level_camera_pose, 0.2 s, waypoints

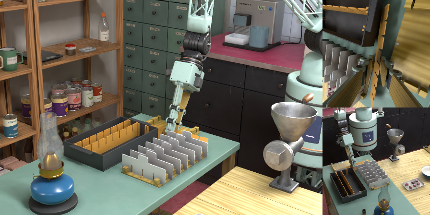R 60 700 1643, -25 86 -45, 43 51 74, 20. Camera 747, 1 35 94, 100 -3 0
R515675661475586455543551574020

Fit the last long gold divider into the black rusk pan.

R515675660474586455543552574020
